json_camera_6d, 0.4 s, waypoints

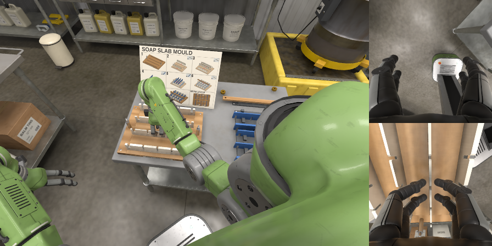R -111 32 815, 1 59 80, -10 80 -59, 15, tips 18 -16 147, 18 15 147, -18 16 147, -18 -16 146. L -468 237 612, 0 57 82, 84 -45 31, 126, tips 18 74 147, 18 -74 147, -18 -74 147, -18 74 147. Base. Head -33 55. Camera 767, 0 -57 -82
{"right": {"position": [-0.111, 0.032, 0.815], "rotation": [0.994, 0.079, -0.070, -0.105, 0.801, -0.590], "gripper": 0.015, "thumb": [0.018, -0.016, 0.147], "index": [0.018, 0.015, 0.147], "middle": [-0.018, 0.016, 0.147], "ring": [-0.018, -0.016, 0.146]}, "left": {"position": [-0.468, 0.237, 0.612], "rotation": [-0.547, -0.687, 0.477, 0.837, -0.449, 0.312], "gripper": 0.126, "thumb": [0.018, 0.074, 0.147], "index": [0.018, -0.074, 0.147], "middle": [-0.018, -0.074, 0.147], "ring": [-0.018, 0.074, 0.147]}, "base": [0.000, 0.000, 0.000], "head": [-0.579, 0.964]}

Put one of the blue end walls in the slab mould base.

{"right": {"position": [-0.046, 0.005, 0.786], "rotation": [0.994, 0.073, -0.077, -0.105, 0.801, -0.589], "gripper": 0.015, "thumb": [0.018, -0.015, 0.146], "index": [0.018, 0.015, 0.147], "middle": [-0.018, 0.016, 0.146], "ring": [-0.018, -0.016, 0.146]}, "left": {"position": [-0.468, 0.238, 0.612], "rotation": [-0.547, -0.688, 0.476, 0.837, -0.449, 0.313], "gripper": 0.126, "thumb": [0.018, 0.074, 0.147], "index": [0.018, -0.074, 0.147], "middle": [-0.018, -0.074, 0.147], "ring": [-0.018, 0.074, 0.147]}, "base": [0.000, 0.000, 0.000], "head": [-0.579, 0.964]}
